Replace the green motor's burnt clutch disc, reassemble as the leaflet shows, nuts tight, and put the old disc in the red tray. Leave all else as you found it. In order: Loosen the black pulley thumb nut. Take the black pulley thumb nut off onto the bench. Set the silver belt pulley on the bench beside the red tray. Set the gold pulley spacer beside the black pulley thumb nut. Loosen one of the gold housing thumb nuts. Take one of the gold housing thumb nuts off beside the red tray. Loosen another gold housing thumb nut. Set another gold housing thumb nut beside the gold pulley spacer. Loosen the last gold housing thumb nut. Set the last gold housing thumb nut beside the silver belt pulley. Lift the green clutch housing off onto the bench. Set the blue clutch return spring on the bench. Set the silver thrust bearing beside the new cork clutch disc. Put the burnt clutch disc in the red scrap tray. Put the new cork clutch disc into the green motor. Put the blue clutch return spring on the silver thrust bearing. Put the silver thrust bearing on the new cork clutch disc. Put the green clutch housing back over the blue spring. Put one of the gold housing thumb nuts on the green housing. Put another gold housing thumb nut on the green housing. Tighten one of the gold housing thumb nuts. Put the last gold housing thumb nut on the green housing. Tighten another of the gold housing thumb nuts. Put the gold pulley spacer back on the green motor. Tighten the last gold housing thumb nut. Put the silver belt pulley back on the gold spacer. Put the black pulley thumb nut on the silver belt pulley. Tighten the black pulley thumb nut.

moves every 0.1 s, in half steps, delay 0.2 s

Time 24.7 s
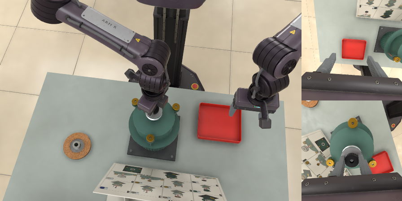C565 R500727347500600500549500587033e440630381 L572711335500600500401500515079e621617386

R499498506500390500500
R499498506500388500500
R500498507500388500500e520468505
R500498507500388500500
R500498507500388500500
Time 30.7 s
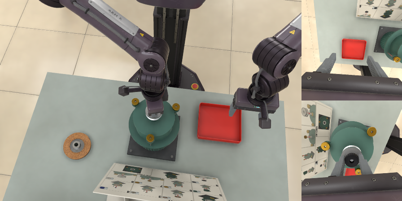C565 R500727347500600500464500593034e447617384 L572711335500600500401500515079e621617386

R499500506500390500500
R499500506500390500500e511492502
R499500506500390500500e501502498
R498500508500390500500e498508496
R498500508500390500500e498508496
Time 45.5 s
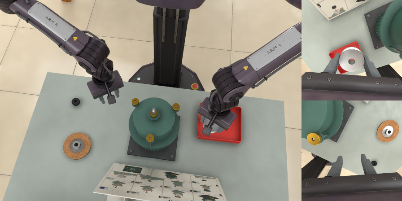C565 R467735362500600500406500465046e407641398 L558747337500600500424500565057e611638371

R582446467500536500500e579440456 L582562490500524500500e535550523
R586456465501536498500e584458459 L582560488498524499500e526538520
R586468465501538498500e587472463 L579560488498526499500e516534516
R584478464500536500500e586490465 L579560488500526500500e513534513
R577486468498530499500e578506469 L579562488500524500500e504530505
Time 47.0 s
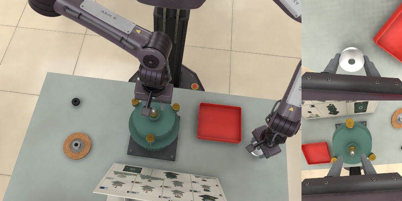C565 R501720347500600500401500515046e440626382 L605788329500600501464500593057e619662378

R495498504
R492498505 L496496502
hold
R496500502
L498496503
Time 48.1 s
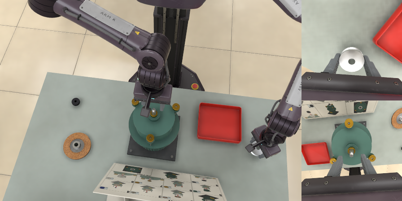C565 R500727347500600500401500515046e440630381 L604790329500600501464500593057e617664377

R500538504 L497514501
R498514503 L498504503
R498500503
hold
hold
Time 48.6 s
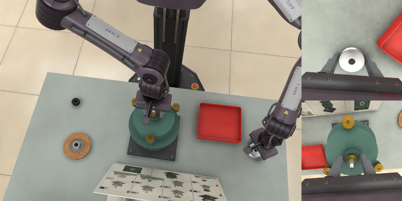C565 R500737347500600500401500515030e441635380 L604794329500600500464500593072e616666377

hold
hold
hold
R498468503 L498460503
R498436503 L494424503500504500474
R494418506e491456511 L476416509500516500500
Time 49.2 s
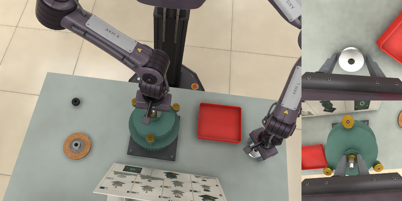C565 R501734347500600500401500515025e441634380 L604791329500600500464500593072e617664378

R484420511500504500500e490442517 L454426519501528498500
R452448527500512500500e463448527 L441436521501534498500
R421482544500520500500e431476534 L438446522502536501500
R407504552501524498500e418500537 L437450521502538501500
R407518552503524499500 L437450521500538500500
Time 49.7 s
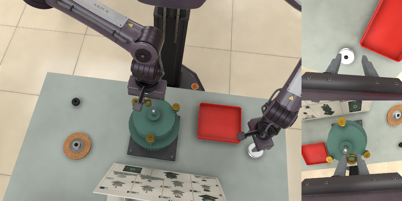C565 R489719354500600499403500526025e430622387 L590771333500600500492500600046e623653380

R413534549502524501500 L438452522500536500500
R419546547499522502500 L441454521501536498500
R423554545500522500500 L439452520501538498500
R425558544500524500500 L437452521500538500500
R423560545500524500500 L437450521500536500500
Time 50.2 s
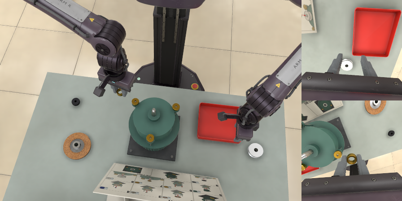C565 R466730367500600500412500547025e409628399 L573758339500600500528500596046e621647378

R424560543500524500500 L439450520502536501500
R425560544500524500500e450546557 L438452522502538501500
R425560544500522500500e449554567 L438452522500536500500
R424560543499522502500e456550571 L439450520500536500500
R424560543499524502500e466540570 L439452520500538500500
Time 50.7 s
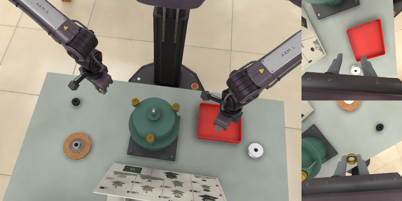C565 R445748378501600500424500565025e394641415 L556744344500600500560500580046e616641374

R426560543500524500500e469540572 L441454521500538500500
R426558543500524500500 L439452520500536500500
R426558543499524502500 L438458522501536498500e448474474
R426558543499522502500e487522557 L435464520500538500500e445472475
R426560543500522500500 L433476523502538501500
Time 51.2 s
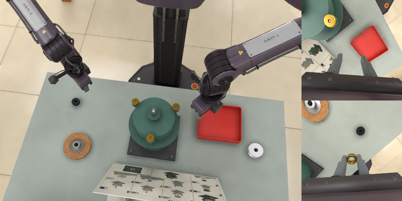C565 R424765390500600500441500581025e386650435 L539732349501600500584500554046e606634368

R425560544500524500500 L430486524502536501500
R427558541498524499500 L432504525500536500500
R430558540498522499500 L438524522500532500500
R446558533499518502500 L462546513500518500500
R464556523499512502500 L491558504499506502466
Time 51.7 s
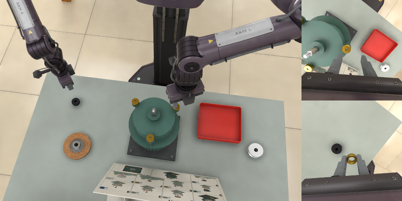C565 R403782401501600500460500592025e385654446 L521733355501600500597499524046e589632362

R484544511499506502500 L503542502
R500530504
R503524502 L503500502
R501522503500500500515 L502498504500492500500
R500514500 L501500503500454500500
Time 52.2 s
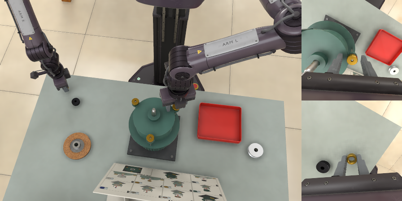C565 R400792403500600500464500593025e386658441 L520741355500600500597500523040e586637360

R502506501 L502500501500412500500
L502500501500394500500
L502500501500390500500
L502500501500390500500e503518499
L503500502500390500500
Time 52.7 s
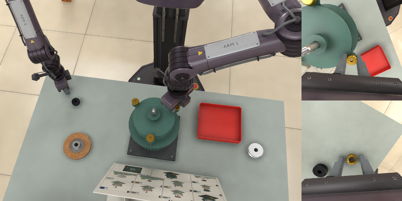C565 R400795403500600500464500593040e387660440 L520741355500600500555500584024e588642360

L502500504500390500500e503504499
L502500504500390500500
Re500502500 L504500505500392500500e500506500
L503500506500392500500e498496499
L503500506500390500500
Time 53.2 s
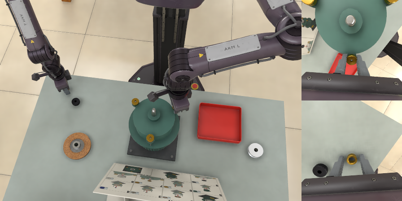C565 R400795403500600500464500593040e387660440 L520741355500600500446500584024e588644360

L502500508500390500500e497500501
L502500508500390500500e494494499
Re501504498 L502500508500392500500
R501498503 L499500509500392500500e496500500
Re500502496 L499500509500390500500e492496498
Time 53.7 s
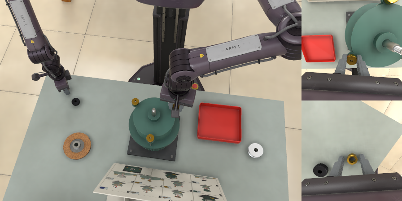C565 R400795403500600500464500593040e387660440 L521740354500600500400500505024e589645361

Re500502496 L499500509500390500500e492496498
L498500508500392500500e497498498
L498500508500392500500e496508500
L498500508500390500500e494502499
L496500507499392502500e496500500
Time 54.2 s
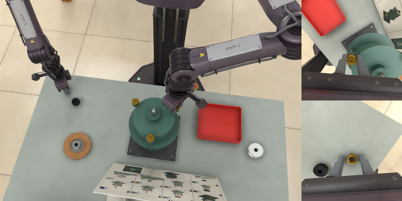C565 R400795403500600500464500593040e387660440 L521740355501600500446500416024e589644360

L496500507499392502500e496502500
L495500504499390502500e496500500
L495500504499390502500
L495500504499392502500e498502499
Re502498492 L496500502499398502515e494492499
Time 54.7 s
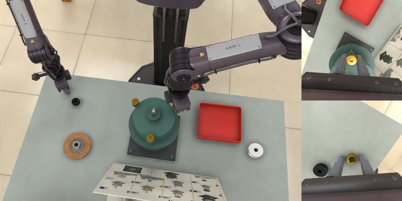C565 R400795404500600500464500593040e387660440 L521740355501600500555500416024e589645360

L496500502499432502510
L496500502499470502500
L497500501499490502500
hold
hold
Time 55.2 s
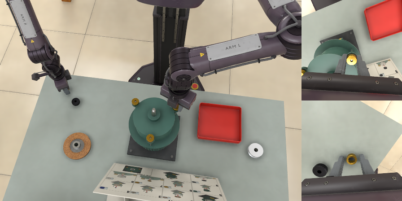C565 R400795403500600500464500593040e387660440 L521740355500600500585500448032e589644360

hold
hold
hold
hold
hold
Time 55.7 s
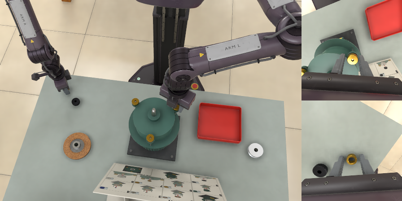C565 R400794403500600500464500593040e387660440 L520741355500600500585500447034e589644360

R504498500 L503500502
R507498500 L506500501
hold
hold
hold
R501492503 L501498503500508500500
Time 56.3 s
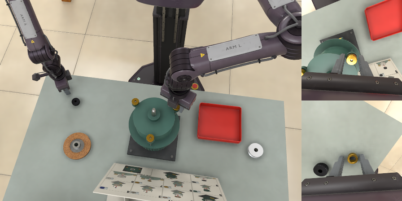C565 R401794403500600500464500593040e387660440 L521741355500600500585500447034e589644361

R502464501 L501498503500546500500
R506434494500504500507 L503500502500586500500e489480498
R515424479500516500500 L503500502500606500500
R526426464500528500500 L503498502500610500500
R529432454500532500500 L503498499500610500500e487474499
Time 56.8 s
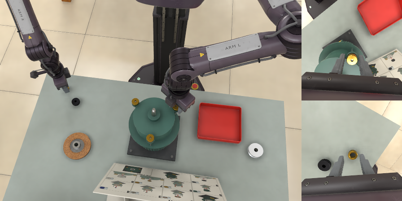C565 R401785402500600500467500594040e385655446 L521741355500600500554500416034e588641360

R530438453500534500500 L503500499500608500500
R531440451500536500500 L502498501500608500500
R532440454500534500500 L502498504499610502500e487470502
R532440454503534499500 L502498504499610502500
R532440454501534498500 L502498504500610500500
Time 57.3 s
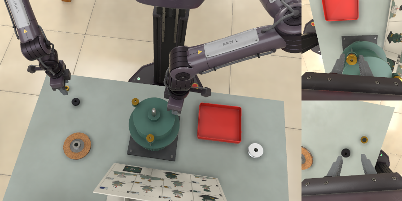C565 R409766388500600499501501600047e385653444 L521741355500600500445500417034e585634361

R530440453500536500500 L502500501500608500500
R532442454500536500500 L502498501500608500500e480472502
R533440452500534500500 L502498501500610500500
R532440454502534501500 L502498501499610502500
R532440454502534501500 L502500501499608502500e492490502
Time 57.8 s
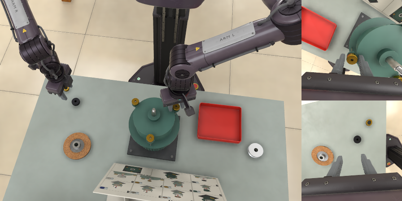C565 R417751376500600500531500595047e386650435 L521741355500600500400500496034e580626361

R533440452500534500500e515482451 L503498502500608500500e493496500
R532440454500536500500e519470448 L503498502500610500500e496502500
R531442455500534500500e521462448 L501498503500610500500e496500500
R529446459500530500500e524458451 L502500504500610500500e498504499
R523454465500532500500e522458459 L503498502500608500500
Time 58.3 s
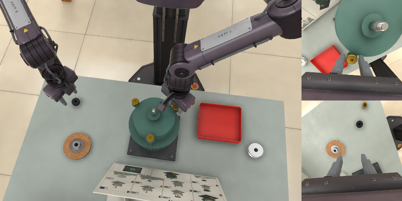C565 R425735362500600500561500580047e390644422 L521741355500600500447500585034e579624362

R514474480500546500500e519460472 L503500502500608500500e498502499
R505492496500560500500e514466485 L501498503500610500500e504512498
R501498503500568500500e507486492 L501500503500610500500e501506498
R503496502500564500500 L502498501500610500500
R502500504500540500500 L502500501500608500500
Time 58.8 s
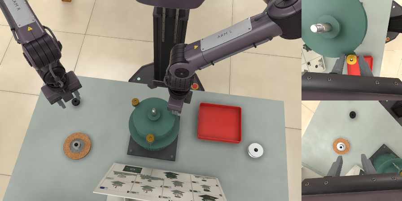C565 R429727356500600500592500540047e394635417 L521741355500600500556500583034e579624362

L501498503500602500479
R501498503 L501498503500570500500
L503498502500524500500
L503498502500464500500
L503500502500414500500
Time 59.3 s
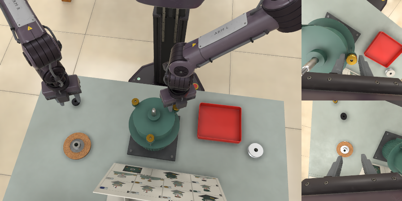C565 R428727356500600500597500523047e394636417 L520741355500600500597500526034e575620363

L502500501500394500500
L503500502500390500500
L503500502499390502500e519526495
L503500502499390502500
L503500502500390500500
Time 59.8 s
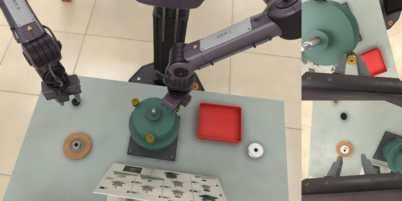C565 R428727356500600500597500523047e394636417 L520740355500600500536500593025e580627361

L505500503500390500500
L505500503500390500500
L505500503500390500500e508524498
L504500505500392500500
L504500505500392500500
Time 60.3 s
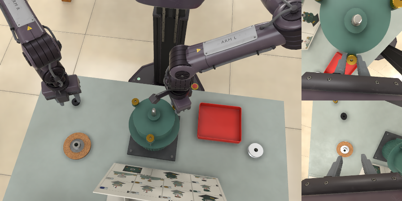C565 R428727356500600500597500523047e394636417 L520740355500600500445500584025e585634361

L504500505500390500500
L504500505500390500500
L504500505500392500500e503522499
L501500505500390500500
L501500505500390500500
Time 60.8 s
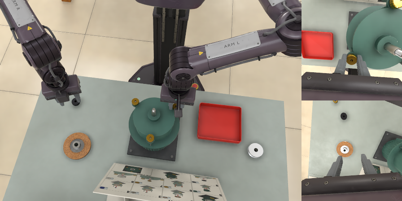C565 R428727356500600500597500523047e394636417 L521740355500600500401500485025e588641360

Re505500491 L501500505502390501500e500510500
Re504500493 L501500505501392503500e498498499
L501500505500392500500
Re505500491 L501500503500390500500e496500500
L501500503500390500500
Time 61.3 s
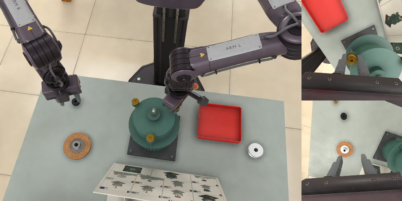C565 R428727356500600500597500523047e394636417 L521740355500600500455500411025e589644361

L501500503500390500500e500506500
Re504502493 L501500503499390502500e496494500
L501500503499390502500
L501500503500398500515
L502500501500432500509e500512500
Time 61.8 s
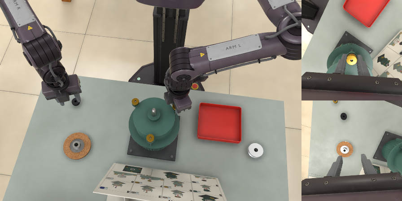C565 R428727356500600500597500523047e394636417 L521740355500600500555500416025e589644361

hold
L502500501500536500500
L502500501500586500500
L502500501500606500500e492478498
L501498503500610500500
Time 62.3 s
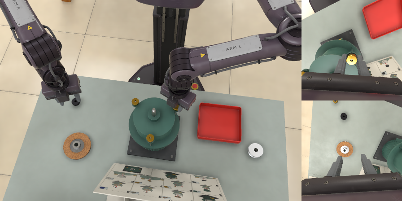C565 R428727356500600500597500523047e394636417 L521740355500600500570500428034e589645360

L501498503500610500500
L502498504500608500500e487474499
L503498502499608502500
L502498501500610500500
L502498501500610500500e481474501
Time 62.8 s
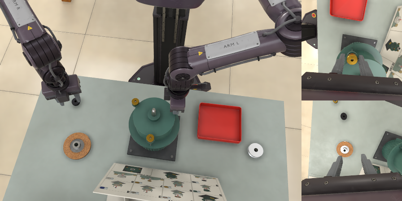C565 R428727356500600500597500523047e394635417 L521740355500600500473500404034e586638360

L502498501500608500500
L502498504500610500500
L503500502500610500500e487474502
L502500501500608500500
L502498501500610500500
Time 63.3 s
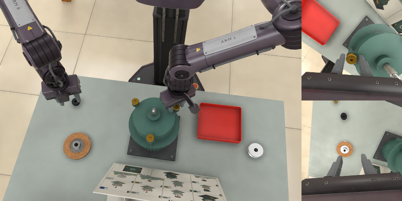C565 R428727356500600500597500523047e394636417 L521740355501600500403501475034e583630361

L503498502500610500500e481472505
L503498502502608501500
L502498501502608501500e493492500
L501500503500610500500
L503500502499610502500e500500500
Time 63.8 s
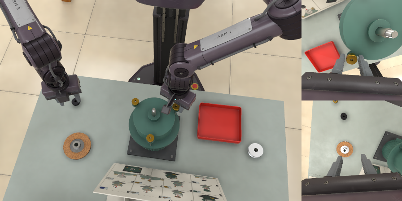C565 R428727356500600500597500523047e394636417 L521740355500600500430500571034e579624362

L503498502499610502500e510510499
L502498504500608500500e501506498
L502500504500604500479e491500499
L502500501500574500500
L502498501500542500500
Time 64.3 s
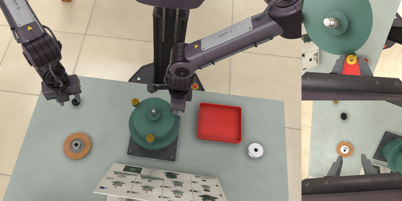C565 R429727356500600500597500523047e394636417 L521740355500600500526500596034e579624362

L502498501500518500500
hold
R503498502
hold
hold
hold
